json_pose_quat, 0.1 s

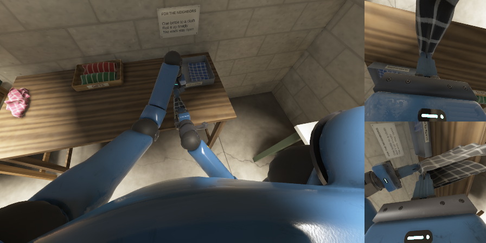R 486 -84 221, 90 0 -43, -43 -3 -90, 3. L 604 -82 210, 0 -4 -100, 0 100 -4, 2. Base. Camera 94 -13 836, 47 -9 -88, -19 -98 0
{"right": {"position": [0.486, -0.084, 0.221], "rotation": [0.370, -0.607, 0.589, -0.383], "gripper": 0.003}, "left": {"position": [0.604, -0.082, 0.210], "rotation": [0.001, 0.000, -1.000, 0.019], "gripper": 0.002}, "base": [0.000, 0.000, 0.000]}

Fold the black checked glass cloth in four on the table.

{"right": {"position": [0.485, -0.084, 0.221], "rotation": [0.369, -0.607, 0.590, -0.384], "gripper": 0.001}, "left": {"position": [0.605, -0.082, 0.210], "rotation": [-0.001, 0.000, -1.000, 0.020], "gripper": 0.000}}
